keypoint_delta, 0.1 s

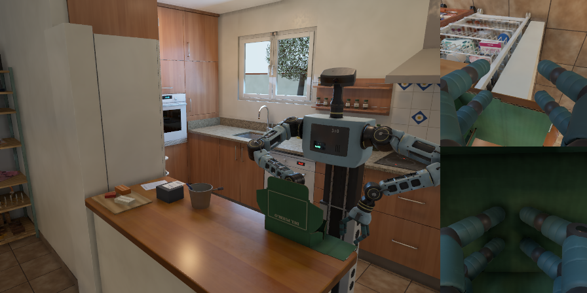R 322 671 1231, -1 100 0, 71 1 -71, 13, tips 19 -16 129, 19 14 129, -19 14 129, -19 -18 130. L 559 674 1156, -30 95 5, 68 26 -68, 45, tips 18 31 131, 19 -31 131, -19 -31 131, -19 31 131. Base. Camera 1627, 0 23 97, 100 1 0

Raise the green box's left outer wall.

R500510500496501505508500494t500497502i500504501m500505502r500500502 L523523512471495483469485490t500500500i500500500m500500500r500499500 B500500500
